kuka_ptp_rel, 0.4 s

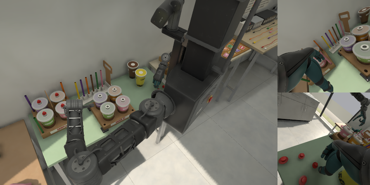R joints 45 77 -80 111 109 -51 -85, 340 -286 65, 0 0 -100, -17 99 0, 30, tips 15 25 124, 23 69 125, 6 70 125, -10 40 66. L joints 87 93 -101 125 70 -42 19, 451 364 223, 0 0 -100, -94 34 0, 89, tips 14 5 124, 24 -98 126, 6 -99 125, -10 -40 66. Torso joints 449. Base. Camera -206 662 1151, 41 -53 -74, -75 -66 6

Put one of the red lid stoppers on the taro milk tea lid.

R: PTP_REL {A1 -0.19, A2 -0.02, A3 0.01, A4 -0.26, A5 0.33, A6 0.15, A7 -0.54}
R: GRIP(27.7)
R: SET_thumb({thumb_x 0.1, thumb_y 2.1, thumb_z 0.0})
R: SET_index({index_x -0.3, index_y -2.8, index_z 0.2})
R: SET_middle({middle_x 0.0, middle_y -2.0, middle_z 0.0})
